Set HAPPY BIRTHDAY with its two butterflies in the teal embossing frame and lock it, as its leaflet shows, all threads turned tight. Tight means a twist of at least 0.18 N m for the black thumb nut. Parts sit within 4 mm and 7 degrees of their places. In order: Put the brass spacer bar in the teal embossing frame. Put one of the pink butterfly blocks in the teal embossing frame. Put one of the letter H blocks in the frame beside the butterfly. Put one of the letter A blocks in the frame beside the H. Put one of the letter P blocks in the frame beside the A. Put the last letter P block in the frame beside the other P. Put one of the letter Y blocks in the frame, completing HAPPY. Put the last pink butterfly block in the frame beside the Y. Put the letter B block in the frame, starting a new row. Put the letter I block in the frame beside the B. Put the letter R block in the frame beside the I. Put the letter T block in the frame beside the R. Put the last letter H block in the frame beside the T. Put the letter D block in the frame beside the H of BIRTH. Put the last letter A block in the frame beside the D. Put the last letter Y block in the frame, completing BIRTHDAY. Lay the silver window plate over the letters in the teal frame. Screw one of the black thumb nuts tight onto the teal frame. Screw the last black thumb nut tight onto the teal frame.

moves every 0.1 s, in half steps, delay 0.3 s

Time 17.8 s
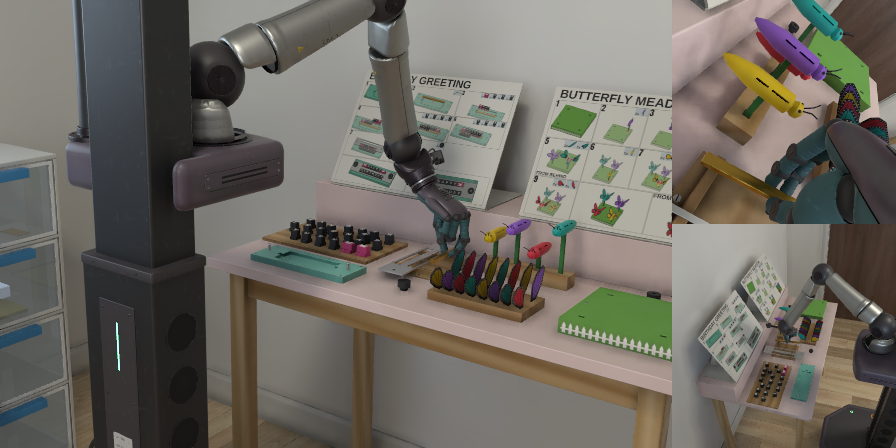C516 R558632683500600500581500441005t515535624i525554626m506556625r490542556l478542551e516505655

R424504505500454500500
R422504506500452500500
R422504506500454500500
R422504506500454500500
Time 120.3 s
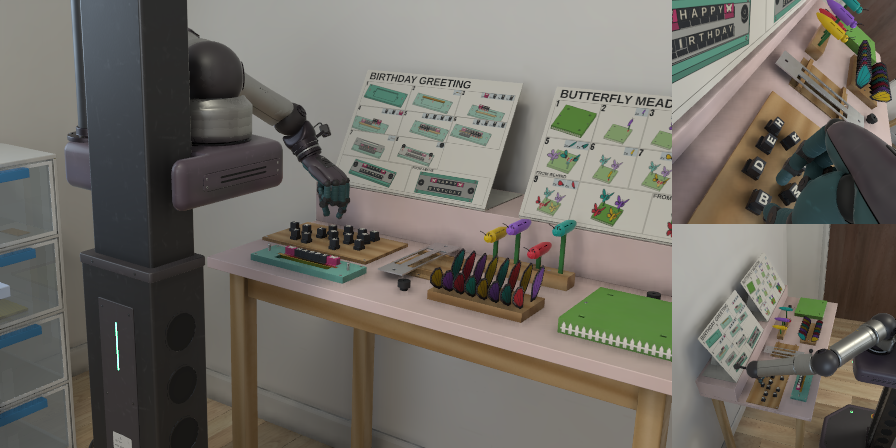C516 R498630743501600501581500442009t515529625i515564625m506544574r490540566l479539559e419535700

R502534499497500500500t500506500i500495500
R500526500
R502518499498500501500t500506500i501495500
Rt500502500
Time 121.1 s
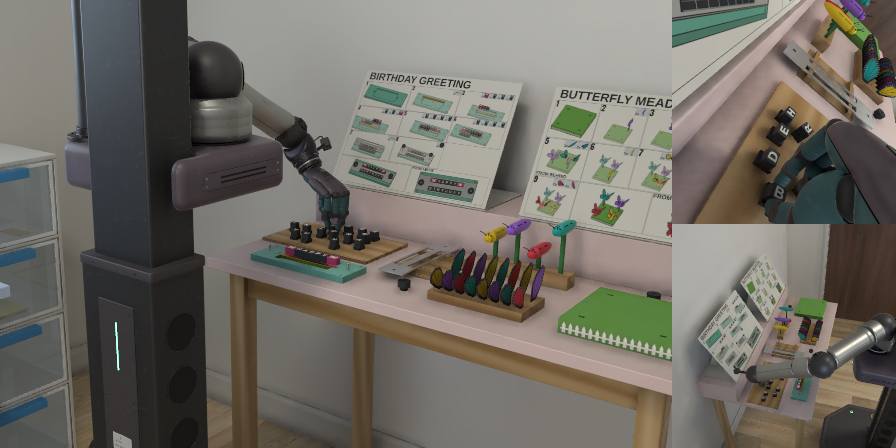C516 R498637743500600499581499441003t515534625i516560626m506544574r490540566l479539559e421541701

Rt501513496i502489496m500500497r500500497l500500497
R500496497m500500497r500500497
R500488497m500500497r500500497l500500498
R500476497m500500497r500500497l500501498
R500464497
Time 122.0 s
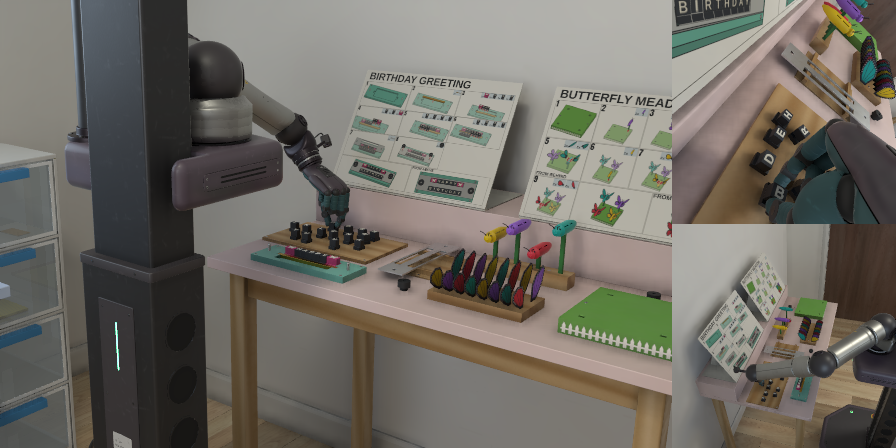C516 R498635743500600499581499441001t515535624i516559625m507544567r490540559l479540553e421539701

R500490497500432500500
R500496497500398500500m500501499r499502499
R499498498500386500500
R499498496500394500500
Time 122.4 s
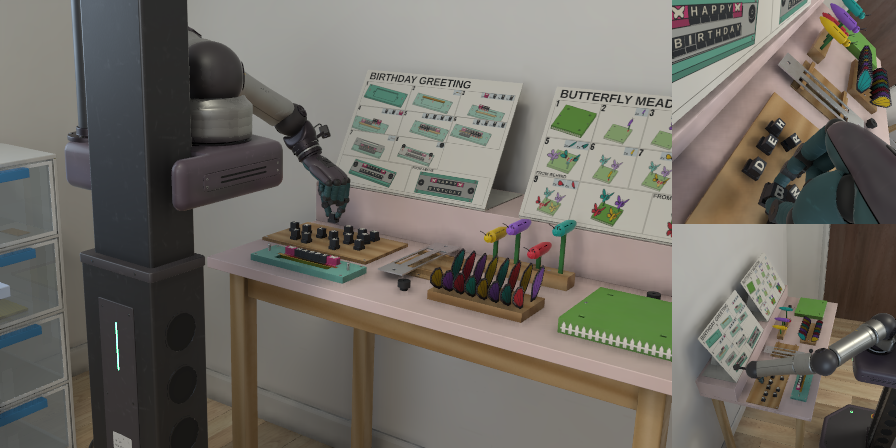C516 R498630743500600499585499447001t515535624i516559625m507544564r491541557l478541551e419534700

R492498486502420499500
R484498469502446499500
R469500446503460498500
R457502422505464496500
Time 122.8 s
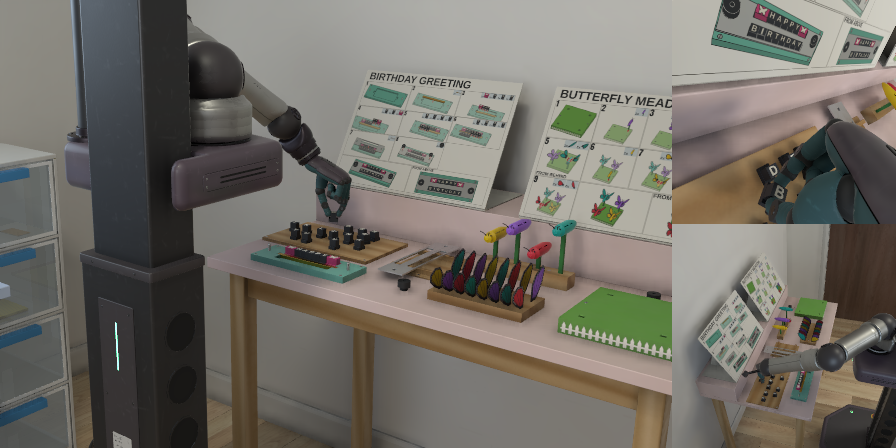C516 R498629743500600499600500495002t515535624i516559625m507545563r490542556l478542551e415523698

R447502405506462495500
R444502397506460495500
R444502395505460494500
R442502396505458494500
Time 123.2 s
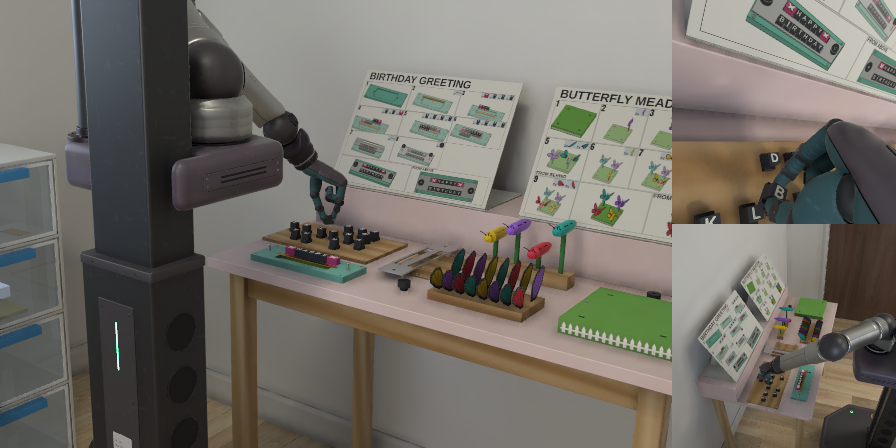C516 R495630738501600500596499528002t515535624i516559625m507545563r490543556l478542551e416514695

R442504396505458494500
R442502396505458494500e467514489
R445504399505460494500e460532493
R448502404504462492500e451544491
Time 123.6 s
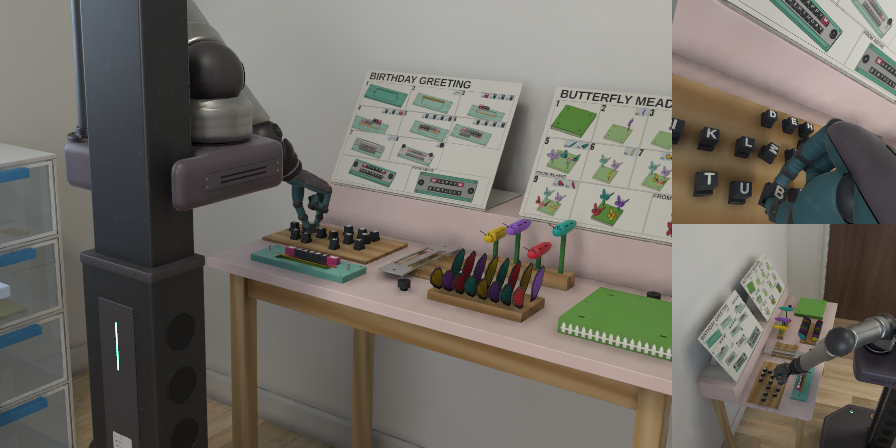C516 R485630719505600504585494552002t515535624i516559625m507545563r490543556l478542551e412507692

R455502416504468495500e455546493
R467502435502474496500
R478502457502482499500
hold
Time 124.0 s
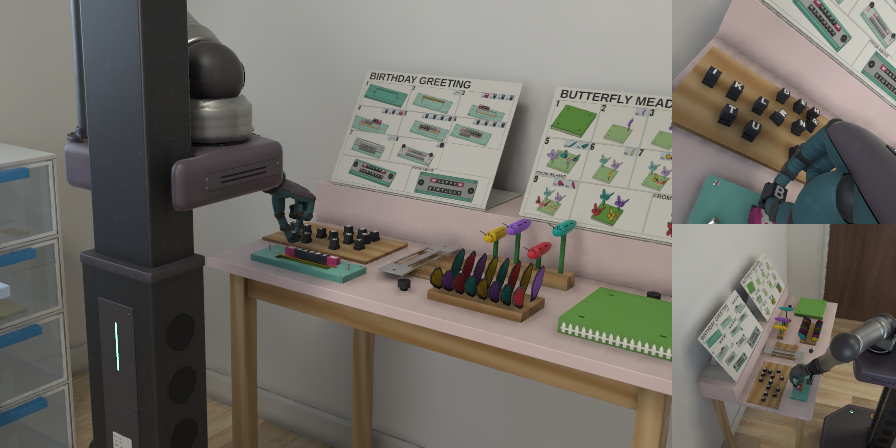C516 R475631703508599508570489570002t515535624i516559625m507545563r490543556l478542551e406511690

hold
R499500496500500500500
R500498497
hold
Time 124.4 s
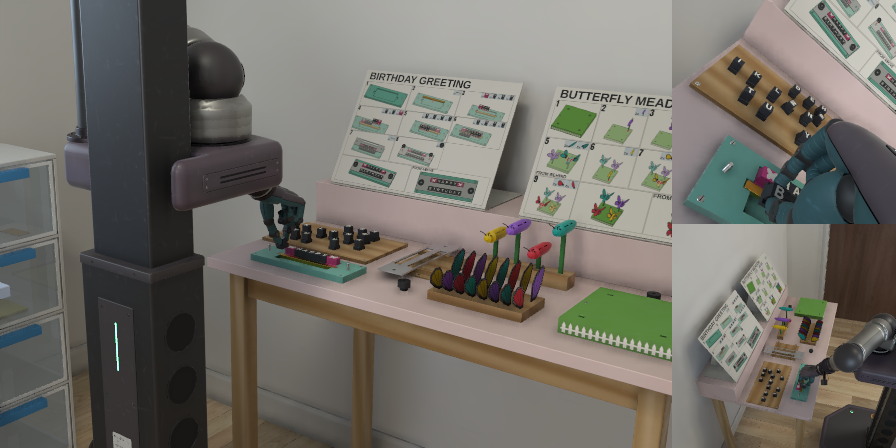C516 R471631694509599510561487578002t515535624i516559625m507545563r490543556l478542551e401517690

R502500499
R502510499501500502500
R500520500504502502500
R499524498
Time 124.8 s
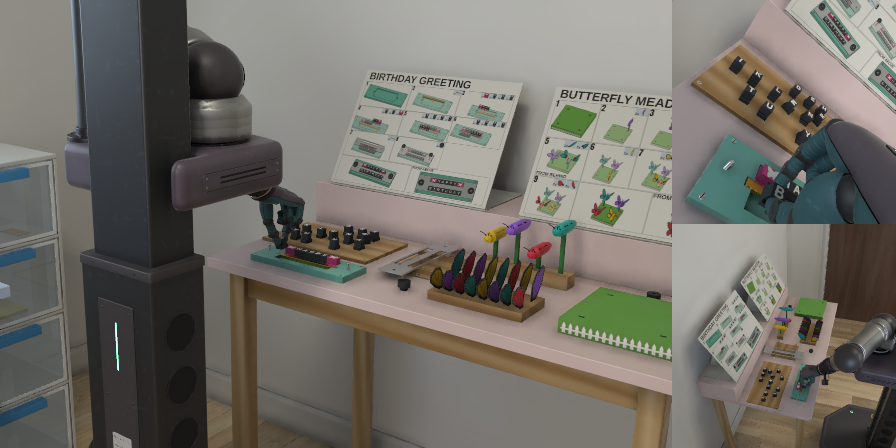C516 R471631694509599510561487578002t515535624i516559625m507545563r490543556l478542551e401517689

R499522498
R500518497501500502500
R500514497
R499508496
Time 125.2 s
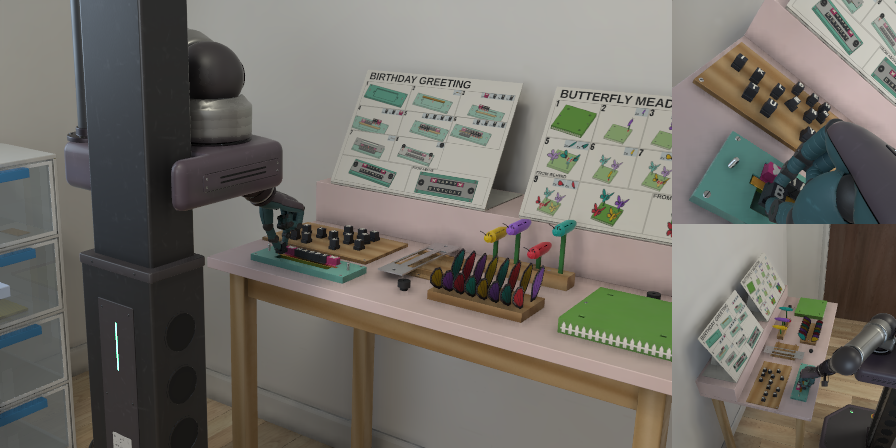C516 R470634695508599511561486578002t515535624i516559625m507545563r490543556l478542551e402520691

R498504494
R498504497495500504500
R501506502489500508500
R502508506484500512500
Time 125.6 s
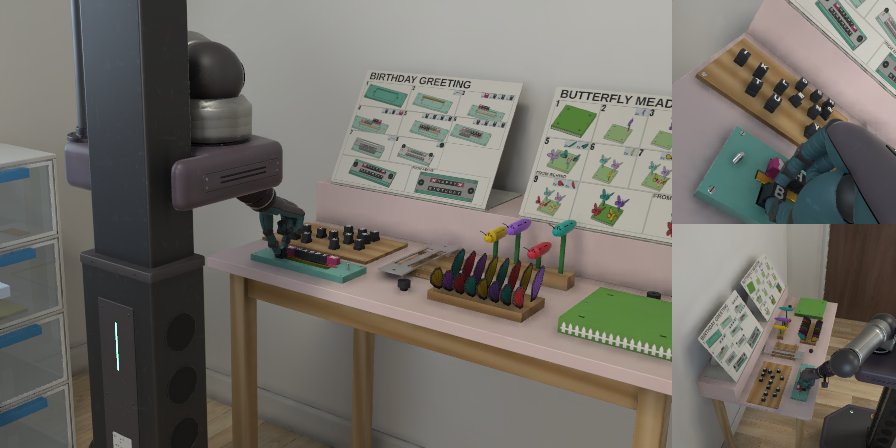C516 R470637694507599512562486578002t515535624i516559625m507545563r490543556l478542551e402523692

R504508505484500512500
R502504503489500508500
hold
hold
